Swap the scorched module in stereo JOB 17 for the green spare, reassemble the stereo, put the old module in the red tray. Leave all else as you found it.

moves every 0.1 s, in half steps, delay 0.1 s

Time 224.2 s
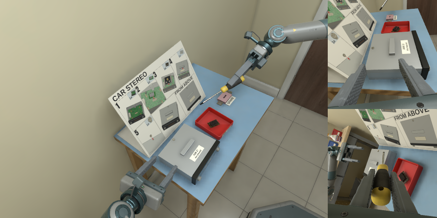C550 R558664413425541448508584554032e692622437 L489681337542547578588500452070e515662220

R577530572533510548500e590502465
R573530575536516543500e581490469
R566532582542522539500e571486472
R557534589549530534500e561490473
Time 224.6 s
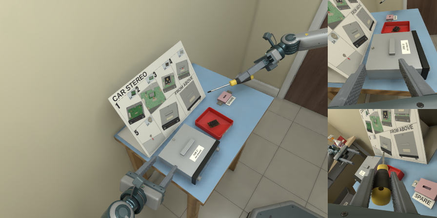C550 R569669425413529460493573568032e706621432 L489681337542547578588500452070e515662220

R540536598554538525500e551504473
R518540602558546512500
R496540602561552500500
R473540597559554490500
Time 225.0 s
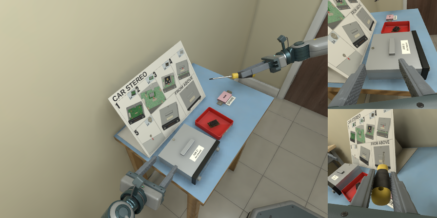C550 R573675441404527489504549587032e713622428 L489681337542547578588500452070e515662220

R458538591557554486500
R445540584554554482500
R438550575550554483500
R433566568548552483500e404634477
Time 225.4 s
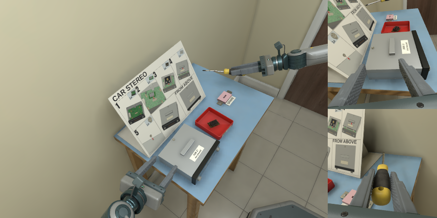C550 R566683456409533526534521592032e707634427 L489681337542547578588500452070e515662220

R439578553541544486500e404642463
R454582535529530490500e419628455
R470572516518518496500e444596457
R484554504e465562466
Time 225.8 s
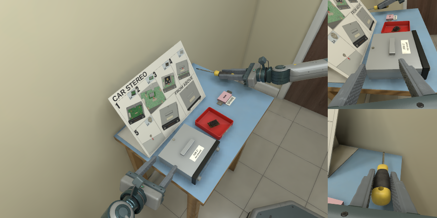C550 R558696463419532549552502585032e695654420 L489681337542547578588500452070e515662220

R492534499504504499500e479536479
R498516498
hold
hold
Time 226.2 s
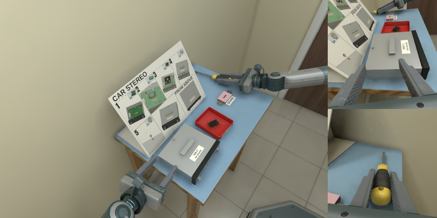C550 R557701463420532551553500585032e693658418 L489681337542547578588500453070e515662220

hold
hold
hold
R500496498
R497494496
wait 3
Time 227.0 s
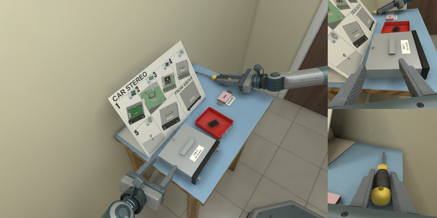C550 R557700463420532551553500585032e693658418 L489681337542547578588500452070e515662220

hold
R502498500500500500524 L499478492
R502492500 L496456486
R502464498 L492440483
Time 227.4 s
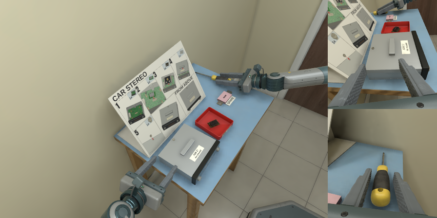C550 R557700463420532551553500585056e693658418 L489679336542547578588500453070e514661219

R500430498500500500509 L491434481
R500400498 L491432481
R502384498500500500524 L491430481
R502370498 L491430479
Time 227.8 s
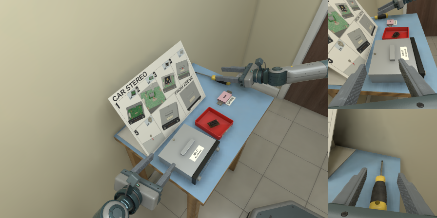C550 R557688463420532551554500584090e694649423 L487669334542547578588500453070e512656217

R502368498 L493434481
R502400498 L494452485
L497472490
hold
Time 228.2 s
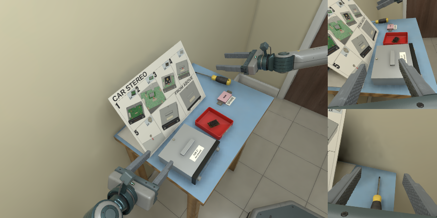C550 R557671463420532551554500584089e695639429 L486661331542547578588500453070e509653216

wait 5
L502498498
hold
L501498496
hold
hold
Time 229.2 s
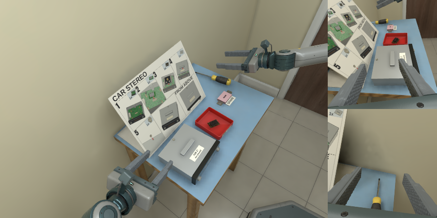C550 R557671463420532551553500585089e696638430 L486660331542547578588500452070e509653215

hold
hold
hold
hold
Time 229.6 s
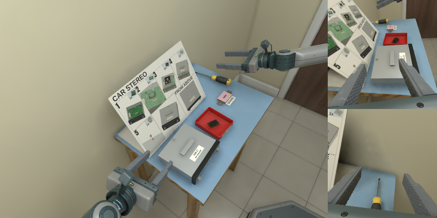C550 R557671463420532551553500585089e695638429 L486660331542547578588500452070e509653215

hold
hold
hold
hold
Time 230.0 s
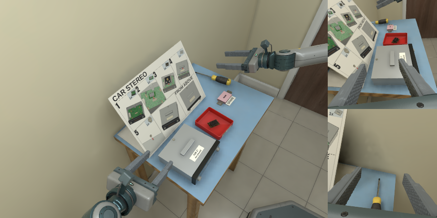C550 R557671463420532551553500585089e695638429 L486660331542547578588500452070e509653215

done
